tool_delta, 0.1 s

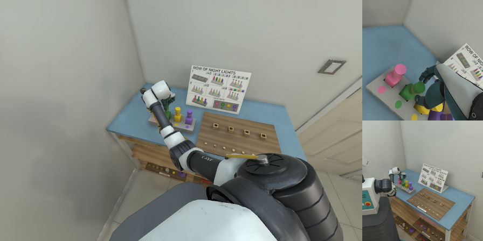R -94 530 582, 0 100 0, 10 0 99, 39, tips 15 20 124, 24 74 126, 6 74 125, -10 40 65, -22 39 60. Base. Head -32 49. Camera 680, 0 76 65, 100 0 0

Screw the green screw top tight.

R499500500500500438500t500500500i500500500m500500500r500500500l500500500 B500500500
